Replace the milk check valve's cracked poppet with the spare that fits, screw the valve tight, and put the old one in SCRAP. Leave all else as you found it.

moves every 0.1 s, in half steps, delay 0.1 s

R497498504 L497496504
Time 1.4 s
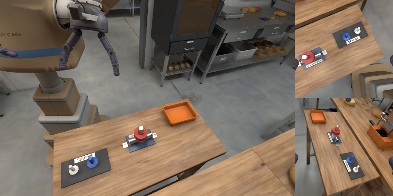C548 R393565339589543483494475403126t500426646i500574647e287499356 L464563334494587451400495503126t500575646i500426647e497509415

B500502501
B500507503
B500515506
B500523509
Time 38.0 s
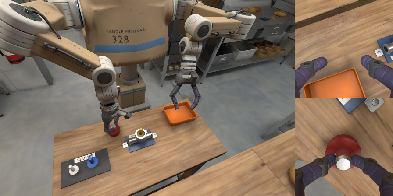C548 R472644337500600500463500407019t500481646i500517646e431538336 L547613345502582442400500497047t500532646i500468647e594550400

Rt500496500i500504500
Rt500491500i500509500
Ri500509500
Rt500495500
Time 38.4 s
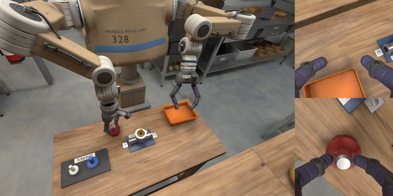C548 R472644337500600500463500407035t500473646i500524647e430538336 L547613345502582442400500497047t500532646i500468647e594550400

Ri500503500
R499488503
R499470503
R497452499
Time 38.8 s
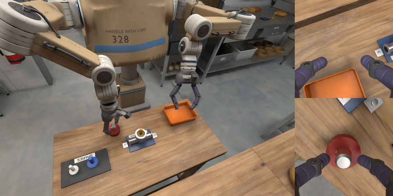C548 R472642337500600500463500407039t500472646i500527647e430536336 L547613345502582442400500497047t500532646i500468647e594550400

R496438495499502498500
R487442486495506494500t500504500i500495500 L491498500500502500500t500490500i500510500e496496497
R473460471491510491500 L475502494500506500500t500492499i500511498e487486491
R460480453487516486500t500504500i500495500e426502498 L455506484500508500500t500497500i500504500e473480480
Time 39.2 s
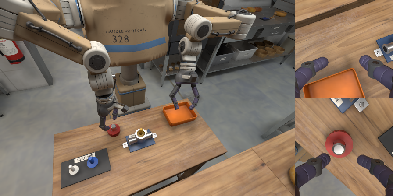C548 R468631331505600495458497409032t500475646i500523647e422529338 L543614344500582442400500500032t500525646i500476646e592549399

R448494436482520480500t500501500i500498500e403524495 L437508475500512500500t500498500i500502500e457478474
R439500427478522477500t500504499i500493498e385542500 L422510471500516500500t500488497i500516496e446476470
R434502423479524475500t500501500i500497499e379550511 L414512468500518500500t500496500i500503500e440490467
R434504423481524474500t500505499i500492498 L414514468500518500500t500492498i500513497e438510468
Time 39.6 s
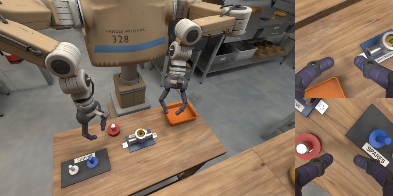C548 R457631317518597481445494417024t500478645i500519645e398536338 L529616337495582443400500509017t500518644i500484644e581544393

R436502422480524472500t500501500i500499500 L412514469500518500500t500504502i500494502e438516472
R442502426480524472500t500500501i500503501 L417512471498518501500
R444502429482522471500t500498501 L422512471499516503500
R450500437483518475500 L431510475499514503500
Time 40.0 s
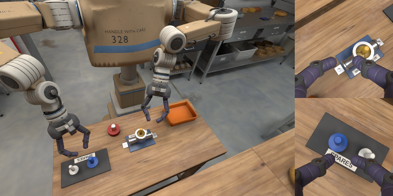C548 R444632300532588464430497429025t500478646i500519646e377546347 L510620330488582444402500522025t500521646i500480646e567547388

R461500456489512481500 L450508484498512501500
R478498473492508488500 L471504490
R492496488 L490500498
R500496500499502498500
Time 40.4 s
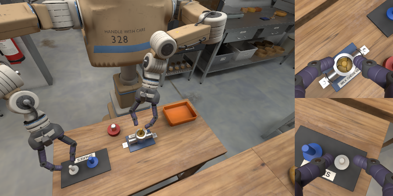C548 R439632293538582457425500433026t500478646i500521646e371550351 L503622327485582445404500527026t500522646i500479646e561549386

hold
hold
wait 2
R503496505
hold
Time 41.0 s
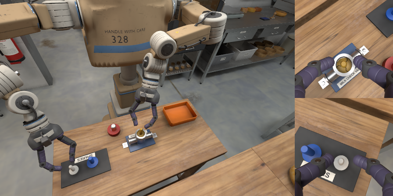C548 R438632293538582457425500434026t500478646i500521646e370550351 L503622327485582445404500527026t500522646i500479646e562549386

hold
hold
R504510503 L504508503
R506522504 L504522503
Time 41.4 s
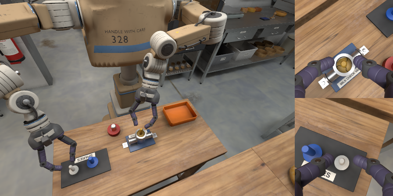C548 R439634293538582457425500434026t500478646i500521646e371550351 L503623327485582445404500527026t500522646i500479646e562549386

R504530505 L504530503
R504532505 L502530504
R502530504 L502530504
R500526504 L502526504
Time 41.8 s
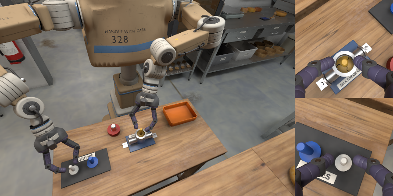C548 R440641293538582457425500434026t500478646i500521646e373553349 L503630327485582445404500527026t500522646i500479646e562554386

R500514504 L502514504
R502502504
hold
Rt500505500i500496500 Lt500495500i500504500
hold
